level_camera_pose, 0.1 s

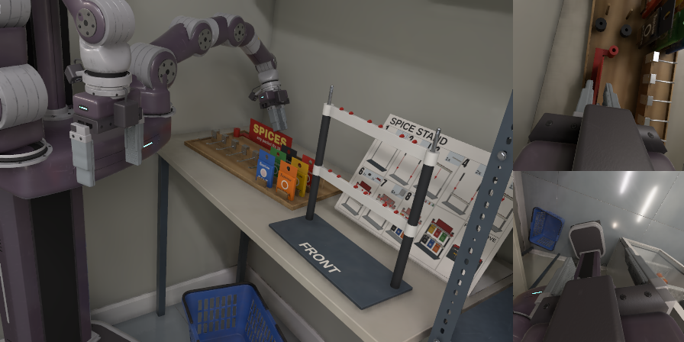R -202 318 674, 1 100 0, -47 1 -88, 94. L 132 497 1491, 31 86 -41, -78 -2 -63, 22. Base. Camera 601, 4 41 91, 99 -10 0
R449579418501600500453501412094 L533624623531586459422498437022 B500500500

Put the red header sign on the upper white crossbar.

R449580418 L533625623
